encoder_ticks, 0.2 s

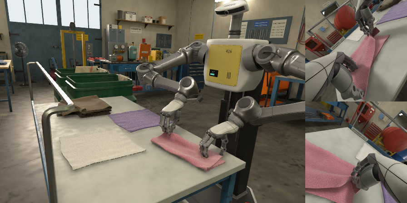R joints 67 24 -89 119 27 -95 109, 516 65 857, 0 0 -100, 100 3 0, 0, tips 18 49 132, 27 63 136, 7 63 135, -11 56 131. L joints 28 78 -78 138 -4 -51 82, 439 258 820, 8 -2 -100, -94 33 -8, 65, tips 12 -10 134, 25 -91 135, 6 -91 136, -11 -92 131. Torso joints 719. Base. Camera 1075 747 1236, -53 -80 -26, -84 54 4
2807,2322,1031,3404,2358,962,3293,0,18,49,132,27,63,136,7,63,135,-11,56,131,2367,2939,1155,3620,2004,1468,2982,65,12,-10,134,25,-91,135,6,-91,136,-11,-92,131,719,0,0,2048

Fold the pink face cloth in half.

2807,2322,1032,3403,2358,962,3292,0,21,77,116,22,42,126,6,51,129,-11,56,131,2361,2937,1160,3612,1994,1479,2988,56,12,-19,134,25,-86,135,6,-88,135,-11,-86,131,718,0,0,2048
